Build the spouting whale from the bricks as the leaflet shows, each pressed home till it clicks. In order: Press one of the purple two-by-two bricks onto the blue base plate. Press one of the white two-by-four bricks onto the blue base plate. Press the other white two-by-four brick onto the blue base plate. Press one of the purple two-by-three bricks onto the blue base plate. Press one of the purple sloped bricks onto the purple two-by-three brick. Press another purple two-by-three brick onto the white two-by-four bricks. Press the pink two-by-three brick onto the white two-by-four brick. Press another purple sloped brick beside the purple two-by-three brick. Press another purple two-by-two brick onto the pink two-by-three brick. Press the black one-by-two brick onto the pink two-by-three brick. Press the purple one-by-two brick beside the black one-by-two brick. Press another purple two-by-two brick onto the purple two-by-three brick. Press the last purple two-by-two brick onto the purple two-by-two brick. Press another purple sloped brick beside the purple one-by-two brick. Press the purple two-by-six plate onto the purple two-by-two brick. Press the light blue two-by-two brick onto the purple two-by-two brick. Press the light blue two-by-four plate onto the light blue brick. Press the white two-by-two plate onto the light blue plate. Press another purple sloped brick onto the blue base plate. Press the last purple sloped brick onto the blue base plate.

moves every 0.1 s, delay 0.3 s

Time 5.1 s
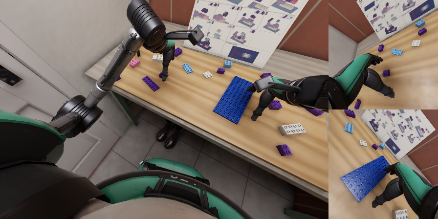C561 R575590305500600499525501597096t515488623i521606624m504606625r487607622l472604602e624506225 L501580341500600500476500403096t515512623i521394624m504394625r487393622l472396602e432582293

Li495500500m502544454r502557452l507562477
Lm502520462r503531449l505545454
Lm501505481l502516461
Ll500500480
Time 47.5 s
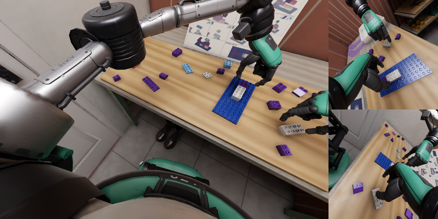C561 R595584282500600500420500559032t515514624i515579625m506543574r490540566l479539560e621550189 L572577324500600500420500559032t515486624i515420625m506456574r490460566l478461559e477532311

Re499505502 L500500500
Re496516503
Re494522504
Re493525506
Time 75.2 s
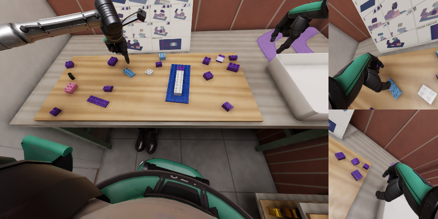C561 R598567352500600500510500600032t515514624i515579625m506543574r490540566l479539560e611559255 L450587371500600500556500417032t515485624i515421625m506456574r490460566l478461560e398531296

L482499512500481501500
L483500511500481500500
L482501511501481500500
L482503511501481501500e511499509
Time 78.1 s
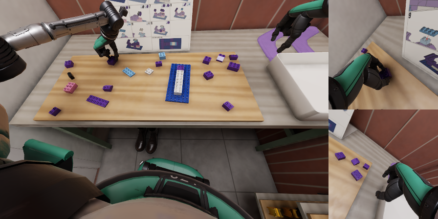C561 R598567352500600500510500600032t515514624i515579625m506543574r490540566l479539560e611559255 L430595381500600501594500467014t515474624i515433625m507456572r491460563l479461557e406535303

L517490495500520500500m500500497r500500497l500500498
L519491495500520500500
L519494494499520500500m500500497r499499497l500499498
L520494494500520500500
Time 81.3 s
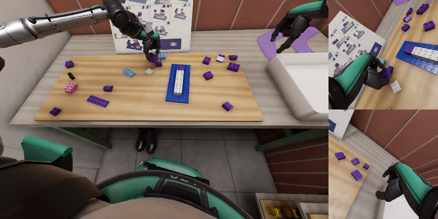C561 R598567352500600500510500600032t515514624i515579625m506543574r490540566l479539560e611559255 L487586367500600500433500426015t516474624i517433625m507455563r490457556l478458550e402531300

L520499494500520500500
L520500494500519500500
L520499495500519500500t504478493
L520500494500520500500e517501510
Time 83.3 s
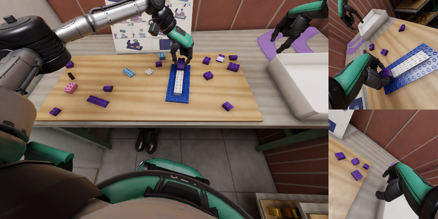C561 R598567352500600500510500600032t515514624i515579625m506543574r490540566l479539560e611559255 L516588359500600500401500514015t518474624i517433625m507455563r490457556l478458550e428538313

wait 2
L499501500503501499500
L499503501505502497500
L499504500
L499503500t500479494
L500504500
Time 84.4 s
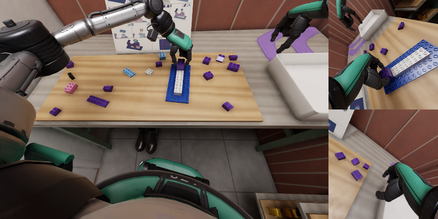C561 R598567352500600500510500600032t515514624i515579625m506543574r490540566l479539560e611559255 L516590360503600504401502516015t516474624i517433625m507455563r490457556l478458550e427540313

Le499497500
hold
hold
hold
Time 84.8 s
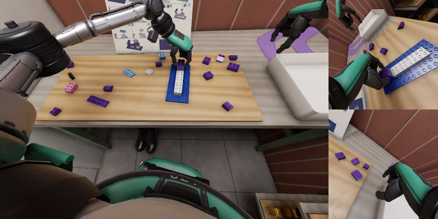C561 R598567352500600500510500600032t515514624i515579625m506543574r490540566l479539560e611559255 L516591360503600504401502515015t517474624i517433625m507455563r490457556l478458550e427540313

L499505500
L499508500
L500511500
L500512500
L499510500
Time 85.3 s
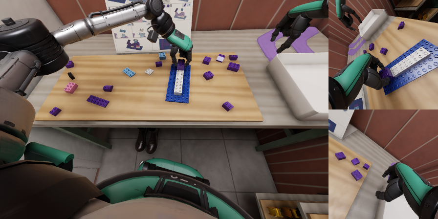C561 R598567352500600500510500600032t515514624i515579625m506543574r490540566l479539560e611559255 L516591360503600504401502515015t517474624i517433625m507455563r490457556l478458550e427539313

L499510500
L499507500
L499504500
L499503500
hold
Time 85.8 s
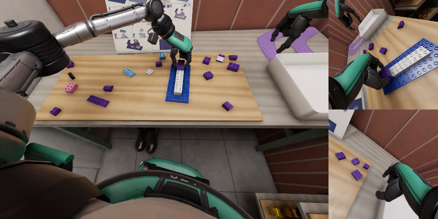C561 R598567352500600500510500600032t515514624i515579625m506543574r490540566l479539560e611559255 L516592360503600504401502515015t517474624i517433625m507455563r490457556l478458550e427540313

hold
R490499505500504500500 L500503500t500484496i501516495
R479501511500508500500 Lt500494499i500506499
R469513516500512500500 L499502500t500501500i500499500
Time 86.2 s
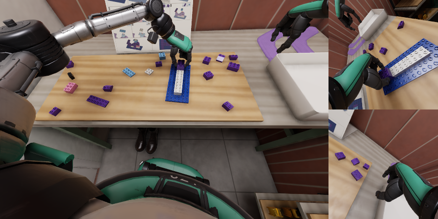C561 R598567352500600500510500600032t515514624i515579625m506543574r490540566l479539560e611559255 L516591360503600504401502515015t517474624i517433625m507455563r490457556l478458550e426540313

R468528517499514500500 L499501500i501498500
R474541514500516500500 L499500500t500501500i501498500
R483546509500516500500 L500498500t500502500i500499500
R491542504500513500500 L500492500t500506500i500495500m500501502r500501501l500501501
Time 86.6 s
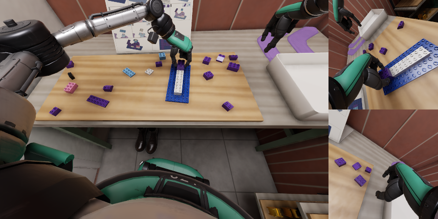C561 R587572357500600500525500597032t515514624i515579625m506543574r490540566l479539560e605561261 L516591359503600504401502516018t517476624i516431625m507455563r490457556l478458550e427540313

R495532502500509500500 L497488499t499510500i499490500m500501505r500501502l501503503
R499521500501506500500 L484489495t499508500i499492500m500502507r500502506l500501504
R499512500 L469492491500499500500m500501507r500501504l500501503
R499505500500501500500 L456495487m500500505r500501507l501501505e460495483
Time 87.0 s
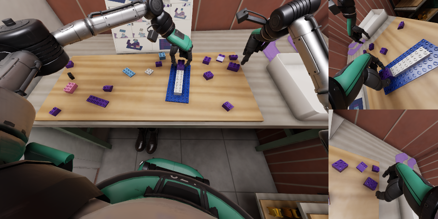C561 R582588360500600500542500591032t515514624i515579625m506543574r490540566l479539560e600567262 L516590359503600504401502516023t516479624i516427626m507456564r490458556l478459551e426539313

L449498485499499501500m500499503l501501504e458496479
R500500499 L447499485498499501500m500500502r500501503l501500504e459497476
L447500485498499501500r500500501e460496473
Re503498500 L448500485r500500501
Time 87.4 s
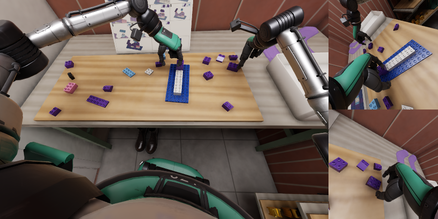C561 R582593360500600500545500589032t515514624i515579625m506543574r490540566l479539560e599569261 L499587355502600504401502514032t515486624i515421626m507456573r490460565l479461558e411537306

L448500485499499501500
L447500485
L447500485498499501500
L447500485498499500500
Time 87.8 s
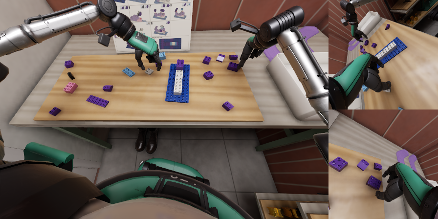C561 R582592360500600500545500589032t515514624i515579625m506543574r490540566l479539560e599569261 L480587349501600503401501513032t515486624i515421626m507457574r490460566l479461559e399536297

L447500485498499500500
L447501485499499501500
L450502485499499501500
L458505488499499501500
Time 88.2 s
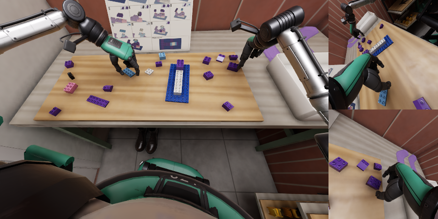C561 R582592360500600500545500589032t515514624i515579625m506543574r490540566l479539560e599569261 L458587342501600502401501511032t515486624i515421626m507457574r490460566l479461560e387534283

L469507491499499501500
L482508495
L492507498
L498505500499500500500
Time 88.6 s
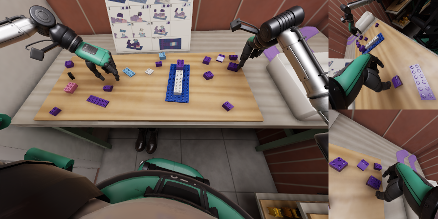C561 R582592360500600500545500589032t515514624i515579625m506543574r490540566l479539560e599569261 L438589336500600501400500509032t515486624i515421626m507457574r490460566l479461560e379531268

hold
L500501500
hold
hold
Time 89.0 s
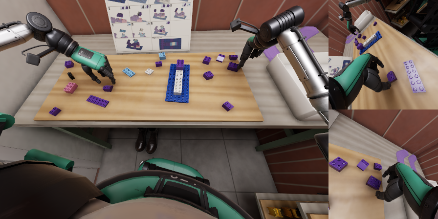C561 R582592360500600500545500589032t515514624i515579625m506543574r490540566l479539560e599569261 L436591336500600500400500509032t515486624i515421626m507457574r490460566l479461560e379531267

hold
L496503499500499500500t500495500i500505500
L492509498
L493516498t500495500i500505500
L498518499t500496500i500505500
L500513500t500496500i500505500
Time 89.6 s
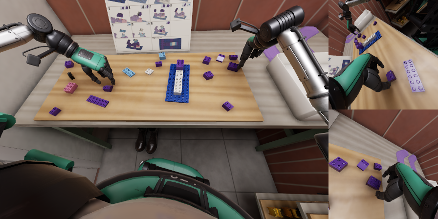C561 R582592360500600500545500589032t515514624i515579625m506543574r490540566l479539560e599569261 L434593335500600500400500508027t516483624i515424626m507457574r490460566l479461560e379531266

Lt499496500i499505500
Lt499496500i499505500
R500499500 Lt500495500i500506500
Lt500495500i501506500
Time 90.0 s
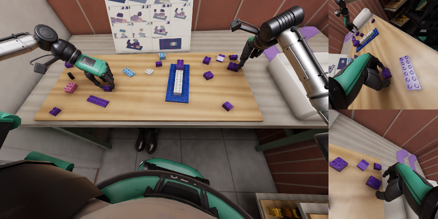C561 R582592360500600500545500589032t515514624i515579625m506543574r490540566l479539560e599569261 L434598335500600500400500508019t515478625i515430626m507457574r490460566l479461560e379532267

L501497500t501493498i502509498m500500499r500500499l500500499
L507488501t501485496i502516495m500500497r500500497l500500497
L515478502t502477493i503522492
L531475505m500500497r500500497l501500497
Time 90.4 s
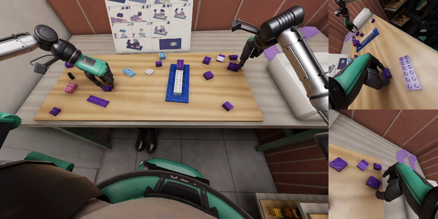C561 R582592360500600500545500589032t515514624i515579625m506543574r490540566l479539560e599569261 L434598335500600500400500508016t515476625i515433626m507457574r490460566l479461560e379531267

L545479508500501500500t502476493i504522493m500500497r500500497
L554485509m500500497r500500497l501499498
L556491509500501500500i503522492m500500497r500500497l500500498e517505533
L557495509501501500500e522503537
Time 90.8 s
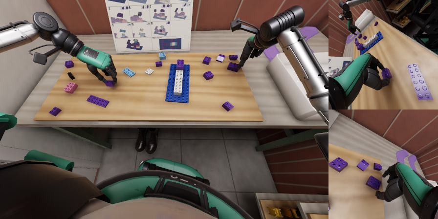C561 R582592360500600500545500589032t515514624i515579625m506543574r490540566l479539560e599569261 L445589338500600500400500509014t515475624i515435625m507457570r490460562l479461556e381532272

L557497509501501500500m500500497r500499497l500500498
L557499509500501500500
L556499509500501499500t503477493m500500497l500499498
L556500509501501499500m500499498r499499498
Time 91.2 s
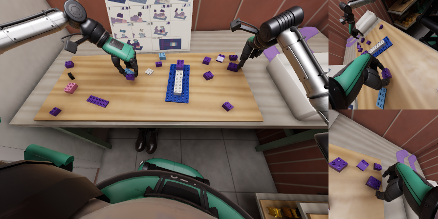C561 R582592360500600500545500589032t515514624i515579625m506543574r490540566l479539560e599568261 L466586341499600500401499510014t515475624i515435626m507457567r491460559l479461554e387534283

L556500509501501500500
L557499509501501500500e541501530
L555500509m500499499r500498499l500499499e542499527
L546500508501501499500
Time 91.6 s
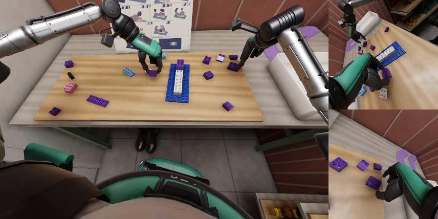C561 R582592360500600500545500589032t515514624i515579625m506543574r490540566l479539560e599568261 L492586346499600500401499512015t515475624i515435626m507456563r490458556l479459551e403537301

L534501506
L521501504
L511503502
L504504500
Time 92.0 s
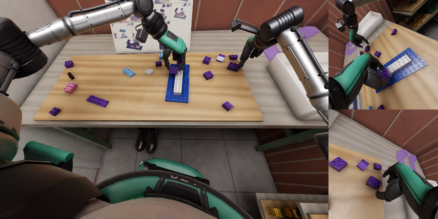C561 R582592360500600500545500589032t515514624i515579625m506543574r490540566l479539560e599569261 L511586349500600500401500514015t515475624i515435626m507455563r490457555l478458550e419537310

L500504500
L499503500
L499502500
hold
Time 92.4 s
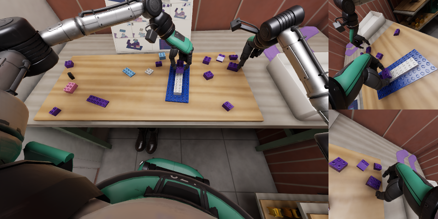C561 R582592360500600500545500589032t515514624i515579625m506543574r490540566l479539560e599569261 L515588350500600500401500513015t515475624i515435626m507455563r490457555l478458550e421538311

hold
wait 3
L501502503499501500500
L501505505499502499500
L501505504
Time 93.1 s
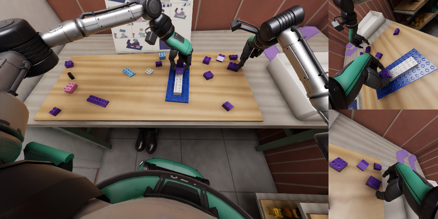C561 R582592360500600500545500589032t515514624i515579625m506543574r490540566l479539560e599568261 L514588350500600500401500513015t515475624i515435626m507455563r490457555l478458550e421538311

L500504503
L500503501
L499504500
L499503499
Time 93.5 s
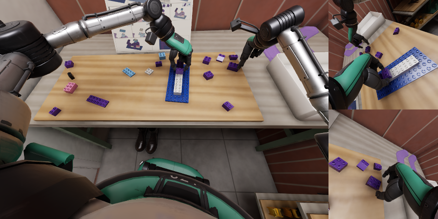C561 R582592360500600500545500589032t515514624i515579625m506543574r490540566l479539560e599568261 L515590351501600499401501515015t515475624i515435626m507455563r490457555l478458550e423539311

L499504499
L500504500
hold
hold
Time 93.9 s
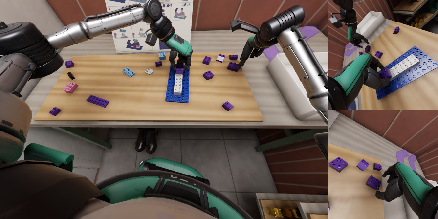C561 R582592360500600500545500589032t515514624i515579625m506543574r490540566l479539560e599569261 L515591352501600500401501515015t515475624i515434626m507455563r490457555l478458550e423540311

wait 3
L499501500
L499498500
L499498500
L499498500500499500500
L499499499
L499500499
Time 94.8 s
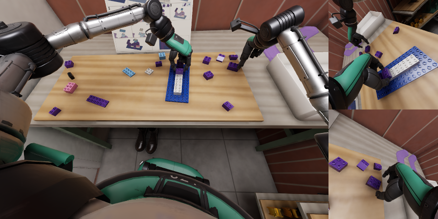C561 R582592360500600500545500589032t515514624i515579625m506543574r490540566l479539560e599569261 L515590351501600499401501515015t515475624i515435625m507455563r490457555l478458550e423540311

L500502499
L500504500
L500504500
L500504500
